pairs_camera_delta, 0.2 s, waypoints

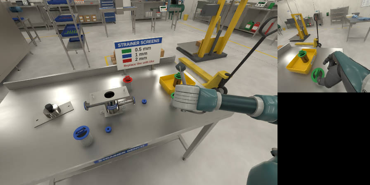R 215 1 561, -15 9 98, 97 -15 16, 29, tips 15 16 124, 15 77 126, 6 44 74, -10 40 66, -22 39 60. Base. Camera 517, 0 -74 -68

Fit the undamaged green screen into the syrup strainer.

position x=+0 y=+0 z=+0 rotation rx=-0.1 ry=+0.0 rz=+0.0 thumb thumb_x=+0 thumb_y=+0 thumb_z=+0 index index_x=+0 index_y=+0 index_z=+0 middle middle_x=+0 middle_y=+0 middle_z=+0 ring ring_x=+0 ring_y=+0 ring_z=+0 little little_x=+0 little_y=+0 little_z=+0 | base forward=+0 left=+0 turn_left=+0.0
